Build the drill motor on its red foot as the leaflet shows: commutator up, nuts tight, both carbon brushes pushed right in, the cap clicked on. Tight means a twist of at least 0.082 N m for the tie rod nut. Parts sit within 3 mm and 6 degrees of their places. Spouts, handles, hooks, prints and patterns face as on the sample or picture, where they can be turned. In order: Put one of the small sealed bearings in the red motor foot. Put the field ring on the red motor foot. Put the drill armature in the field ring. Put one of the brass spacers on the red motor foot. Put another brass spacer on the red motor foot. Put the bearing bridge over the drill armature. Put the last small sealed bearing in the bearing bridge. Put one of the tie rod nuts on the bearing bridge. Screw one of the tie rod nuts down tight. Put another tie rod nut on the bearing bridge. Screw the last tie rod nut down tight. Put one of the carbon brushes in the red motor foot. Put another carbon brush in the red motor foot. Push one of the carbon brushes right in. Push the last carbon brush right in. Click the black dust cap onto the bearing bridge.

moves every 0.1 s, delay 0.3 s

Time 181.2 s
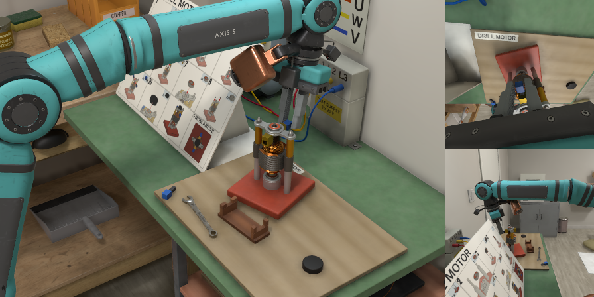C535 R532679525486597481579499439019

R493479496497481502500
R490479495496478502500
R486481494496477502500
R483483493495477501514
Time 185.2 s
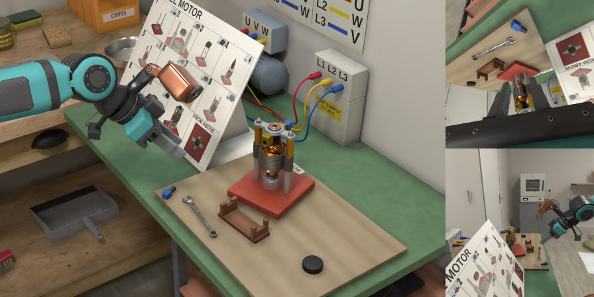C535 R479683509565574518473501596033

R490520502503477496500
R492521502503477496500
R494521502503477496500
R494520502503478496500
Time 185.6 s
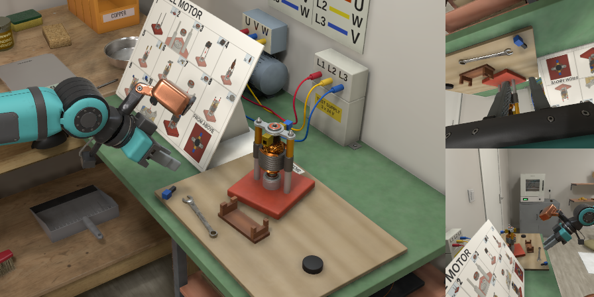C535 R474690509560571537448500585033

R495518503503480497500
R496515503503482498500
R498511502503486498500
R498508501502490499500
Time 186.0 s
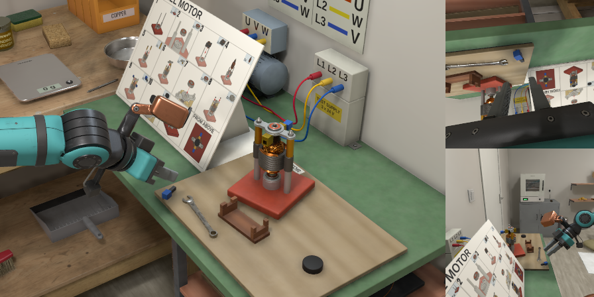C535 R472697510551567554427501569033

hold
hold
R500500500500499500500
hold
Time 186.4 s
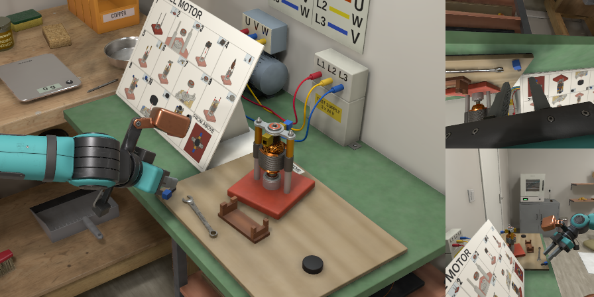C535 R471702510543564564416501555033

hold
hold
hold
hold
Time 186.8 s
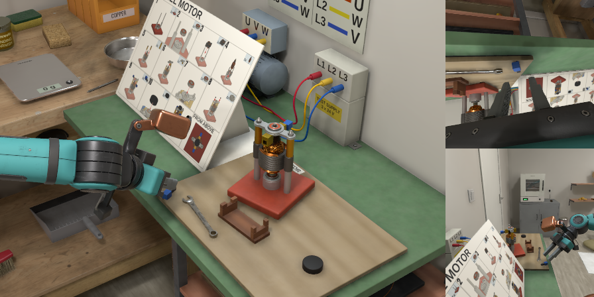C535 R471703511541564565415500553033

hold
hold
hold
R499500500
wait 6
R500508499
R500517499500499500500
R500522499
R499521500
R499513500
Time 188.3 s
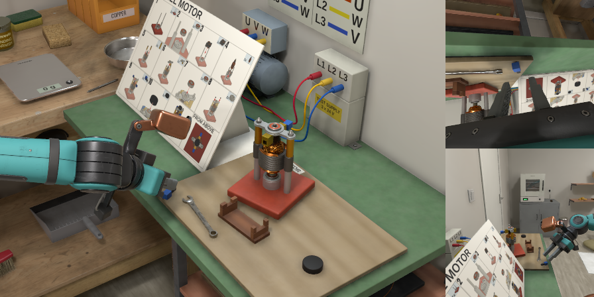C535 R471703511541564565415500553033

hold
hold
hold
R500499499500500500467
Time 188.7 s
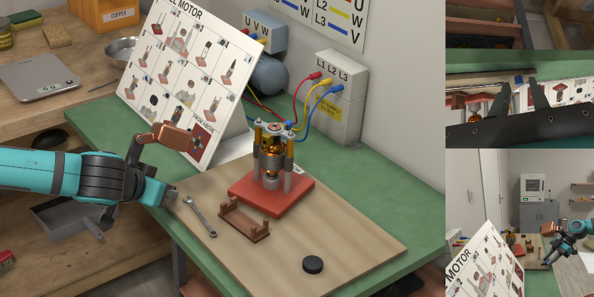C535 R471710511540564566415500552033

hold
hold
hold
hold
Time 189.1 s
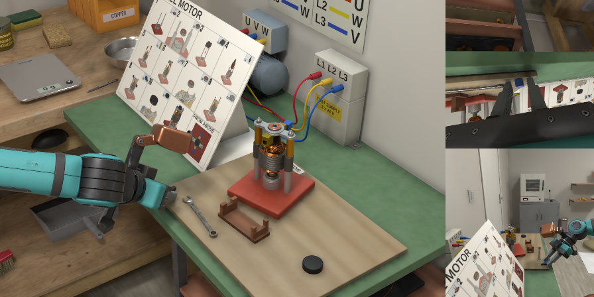C535 R471711511540564566415500552016

hold
R499491500
R501482499500501500500
R508469497
R518460494500502500500
R531455491500503500500
